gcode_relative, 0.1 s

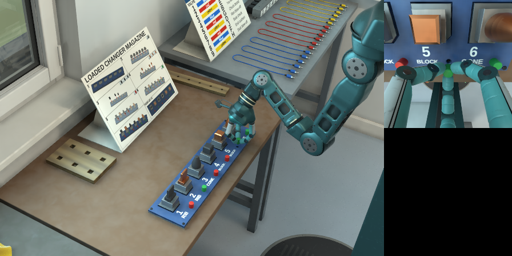R 426 -3 51, 0 0 -100, -47 -88 0, 10, tips 0 -13 151, 12 7 151, -11 7 151. Base. Camera -120 1346 1264, 37 -68 -63, -86 -51 5

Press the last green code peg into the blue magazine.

G91 G1 X0.1 Y0.1 Z-2.7 A0.0 B-0.5 C0.1 S0.0
